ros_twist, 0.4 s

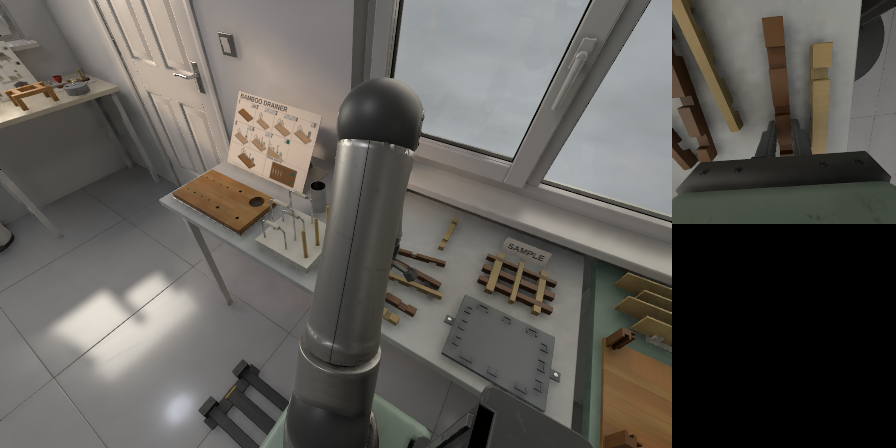R 136 -366 16, 0 0 -100, 5 100 0, 19. Base. Camera -23 82 727, 39 -60 -70, -84 -54 0

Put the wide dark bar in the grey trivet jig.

twist: {linear: {x: 0.000, y: 0.000, z: 0.034}, angular: {x: 0.00, y: 0.00, z: 0.00}}
gripper: {position: 0.000}
cmd_vel: {linear: {x: 0.000, y: 0.000}, angular: {z: 0.000}}
